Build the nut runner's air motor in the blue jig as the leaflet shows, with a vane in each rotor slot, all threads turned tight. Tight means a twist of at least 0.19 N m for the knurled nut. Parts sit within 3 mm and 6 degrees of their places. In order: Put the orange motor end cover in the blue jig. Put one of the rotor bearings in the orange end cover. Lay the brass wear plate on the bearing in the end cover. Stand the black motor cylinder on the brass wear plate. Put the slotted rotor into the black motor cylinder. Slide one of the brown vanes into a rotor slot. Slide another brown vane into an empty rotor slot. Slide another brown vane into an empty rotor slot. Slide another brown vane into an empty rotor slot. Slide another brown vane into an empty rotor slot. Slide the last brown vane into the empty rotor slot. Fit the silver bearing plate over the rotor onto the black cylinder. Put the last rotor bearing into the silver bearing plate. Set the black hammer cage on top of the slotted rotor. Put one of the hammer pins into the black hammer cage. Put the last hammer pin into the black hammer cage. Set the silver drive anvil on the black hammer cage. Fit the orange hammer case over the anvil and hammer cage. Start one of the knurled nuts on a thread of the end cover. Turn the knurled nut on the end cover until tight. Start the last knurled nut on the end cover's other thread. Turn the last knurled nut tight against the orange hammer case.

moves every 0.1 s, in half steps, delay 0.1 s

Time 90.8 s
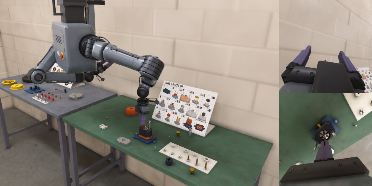C520 R510666569500600500537500407003e517560504 L448592692573449545552500415094e334606616

R500510500
R500510500
R500510500
R500510500
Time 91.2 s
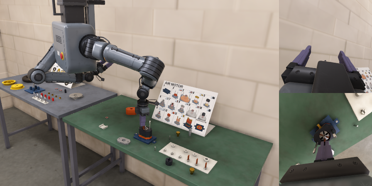C520 R510668569500600500537500407003e517561505 L448592692573449545552500415094e335605616

R500510500
R500510500
R500510500
R500510500
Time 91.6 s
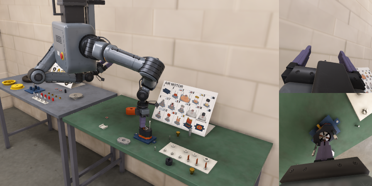C520 R510671569500600500537500407003e518562506 L448592692573449545552500415094e335605616

R500510500
R500510500
R500510500
R500510500
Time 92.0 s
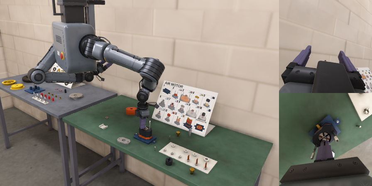C520 R510673569500600500537500407003e518563506 L448592692573449545552500415094e335605616

R500508500
hold
hold
hold
R501500496500476500500
